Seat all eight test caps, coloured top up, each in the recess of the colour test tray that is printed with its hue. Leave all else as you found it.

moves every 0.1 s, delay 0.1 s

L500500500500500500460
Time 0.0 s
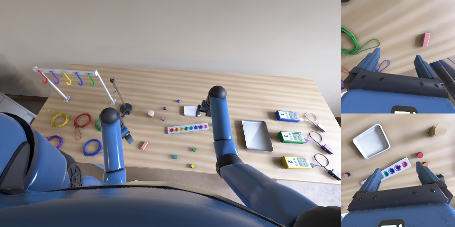C559 R552688359497600505597504476094e555638277 L437688329500600505575503434094e451649250

R506499502500501500500 L507500498500502499460
R515499506500504500500 L517500494501504499460
R527498511500507500500 L531501490501507498500
R537496514500509501500 L544502487501509497500
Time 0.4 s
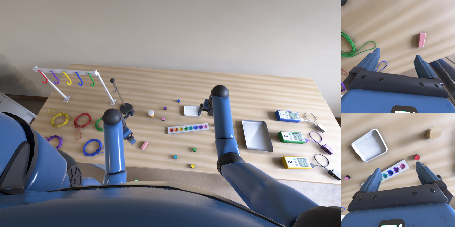C559 R559688362497600505595504470094e558637279 L445689326502600506571503430080e451649246

R543493516500511501500 L550503485501511496460
R544490517500511500500 L551503484502512495472
R543488517500511500500 L551503484502511495500
R542487517500511500500 L551503484501511496500
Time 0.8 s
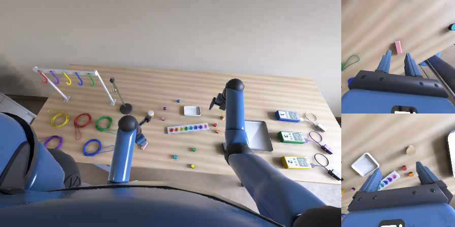C559 R577684369497600505589505455094e565631287 L466690320508599507558501419038e447648239

R539488516499510500500 L551503484501512496500
R535490514500509500500 L551503484502512495500
R526493510500507500500 L551502484501511495500
R516496506500504500500 L551501484501511495500
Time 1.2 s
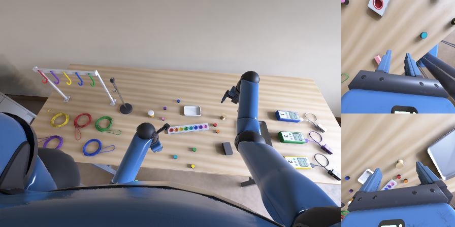C559 R592680375497600505582505443094e573623295 L489691313514599507543500410038e442648240

R508498503 L548500485501511495500
R503499501 L542500487501510496500
L532500490501507497500
L520500494500505497500
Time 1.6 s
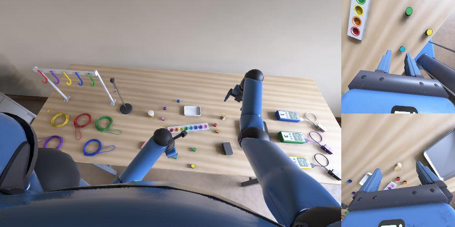C559 R595680376497600505581505442094e574621296 L507691307520598507530501405038e442648245

L510499497
L504499499
hold
hold
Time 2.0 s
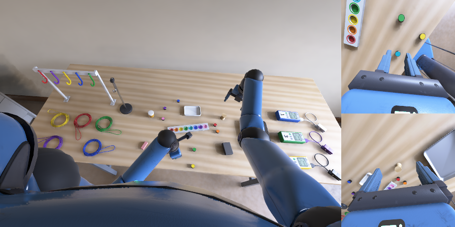C559 R595680376497600505581505442094e574621296 L510691306522597506528500404038e442649246

hold
R500502499 L500503500
R500509499e500509500 L500510500e500509500
R500518500e500518500 L500517500e500518500
R500523500e500522500 L500522500e499522500
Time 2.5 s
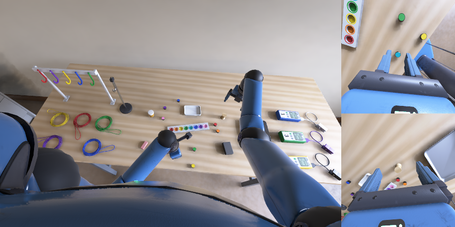C558 R595680376497600505581505442094e574622296 L510692306522597506528500404038e442649246

R500522501e500521500 L500522500e499521499
R500518500e500520500 L500519500e500520500
R500511500e500516500 L500511500e500516501
hold
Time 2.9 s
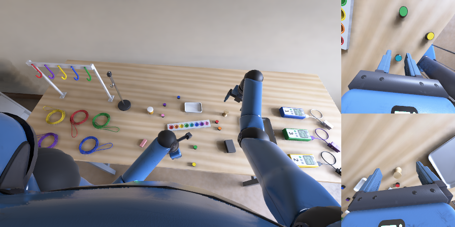C559 R595680376497600505581505442094e574622296 L510692306522597506528500404038e442649246

hold
hold
hold
hold
L500505498
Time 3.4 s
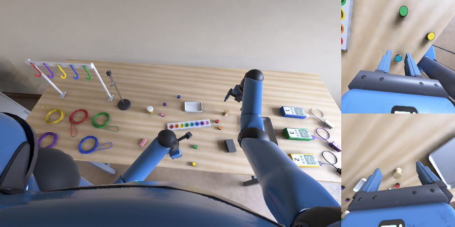C559 R595680376497600505581505442094e574622296 L510691306522597506528500404038e442649246

L501508497
L501508497
L501506499
hold
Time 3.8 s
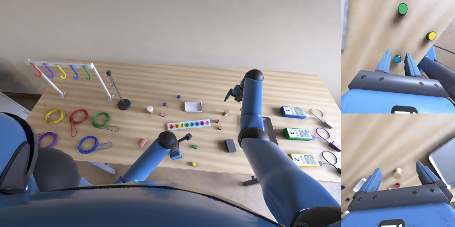C559 R595680376497600505581505442094e574622296 L510694305522597506528500404038e441648246

L500500500
L500499500501500500462
hold
hold
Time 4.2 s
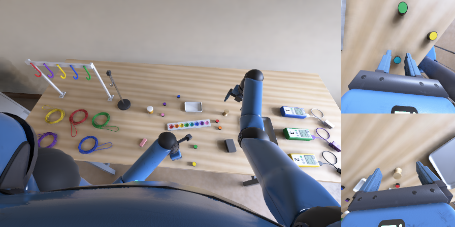C559 R595680376497600505581505442094e574622296 L510695306522597507528500404038e441648245

hold
hold
hold
hold
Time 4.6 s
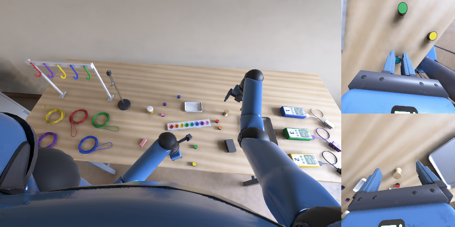C559 R595680376497600505581505442094e574622296 L510695306522597507528500404020e441648245

hold
L502492504
L505484510
L512481522500499500500
L519483534
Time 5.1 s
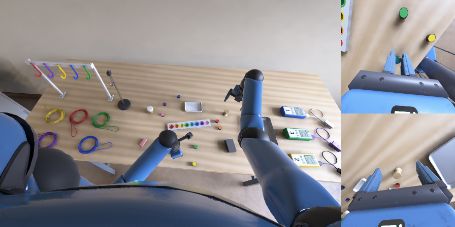C559 R595680376497600505581505442094e574622296 L512690309522597507528500404020e446649250

L522487540499498501500
R500500500 L522492541
L522495541500499500500
L522497541501499499500
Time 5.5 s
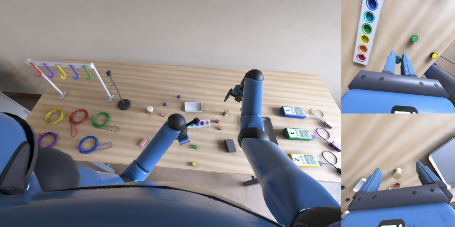C559 R595680376497600505581505442094e574622296 L521685326521598506530499405020e460648266

L522500541501498499500
L522503540501498500500
L520506536
L516508530501499500500
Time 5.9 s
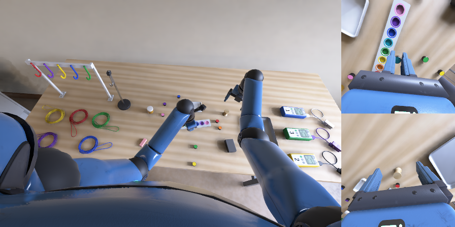C559 R595680376497600505581505442094e574622296 L531686344521597507532500405020e471643280

L509509518
L504508508
L501506502
hold
